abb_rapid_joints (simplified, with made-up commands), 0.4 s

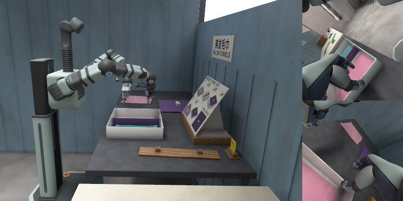R joints 120 6 48 64 14 -51 -79, 568 36 926, -1 0 -100, 6 100 0, 26, tips 13 12 104, 13 66 105, 5 36 62, -9 34 55. L joints 132 37 58 115 29 -33 -88, 406 48 927, 0 0 -100, 7 100 0, 26, tips 13 -13 104, 12 -66 105, 5 -37 62, -9 -34 55. Torso joints 611. Base. Camera 558 -1460 1329, 2 97 -26, 100 -1 3
T_ROB_R: MoveAbsJ [120.3,5.5,47.8,64.4,13.5,-50.6,-79.1], v10, fine, tool0;
T_ROB_R: g_MoveTo 26.2;
T_ROB_R: Set_thumb [12.8,12.4,104.1];
T_ROB_R: Set_index [12.6,66.1,105.4];
T_ROB_R: Set_middle [5.3,36.5,62.3];
T_ROB_R: Set_ring [-8.6,33.7,55.3];
T_ROB_L: MoveAbsJ [132.1,36.7,57.5,115.1,28.5,-33.3,-88.1], v10, fine, tool0;
T_ROB_L: g_MoveTo 25.5;
T_ROB_L: Set_thumb [12.8,-13.1,104.3];
T_ROB_L: Set_index [12.5,-65.8,105.4];
T_ROB_L: Set_middle [5.4,-36.6,62.1];
T_ROB_L: Set_ring [-8.5,-33.7,55.2];
Set_torso [611.3];
Set_base [0.0,0.0,0.0];

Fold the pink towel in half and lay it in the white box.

T_ROB_R: g_MoveTo 26.7;
T_ROB_R: Set_thumb [12.6,11.7,104.4];
T_ROB_R: Set_index [12.5,66.5,105.4];
T_ROB_R: Set_middle [5.3,36.4,62.3];
T_ROB_R: Set_ring [-8.7,33.5,55.1];
T_ROB_L: g_MoveTo 25.4;
T_ROB_L: Set_thumb [12.8,-12.8,104.3];
T_ROB_L: Set_middle [5.4,-36.6,62.3];
T_ROB_L: Set_ring [-8.6,-33.7,55.3];
Set_base [-3.2,117.5,0.2];
